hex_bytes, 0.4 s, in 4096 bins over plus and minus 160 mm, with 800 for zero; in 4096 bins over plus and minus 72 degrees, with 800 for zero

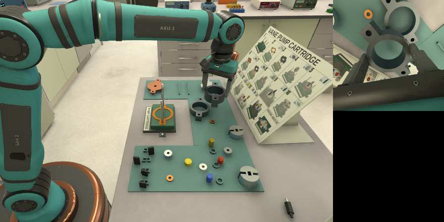R 177 403 621, 0 100 0, -83 0 56, 77. Camera 496, -1 63 78, 100 1 0

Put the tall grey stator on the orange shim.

B2DADD5D280280478A63C
